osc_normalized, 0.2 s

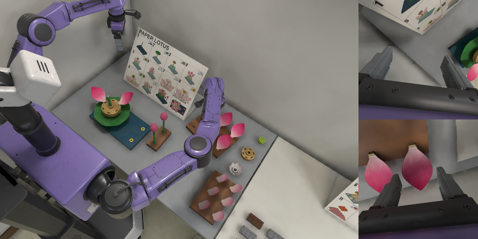R 715 -238 78, 30 -7 -95, 22 97 0, 69. L 619 276 258, 0 0 -100, -80 -59 0, 94. Base. Camera -4 -458 1085, 46 26 -85, 59 -80 7

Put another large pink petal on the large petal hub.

[-0.003, 0.005, -0.032, 0.000, 0.000, 0.000, -0.47, 0.000, 0.000, 0.000, 0.000, 0.000, 0.000, -1.00, 0.000, 0.000, 0.000]
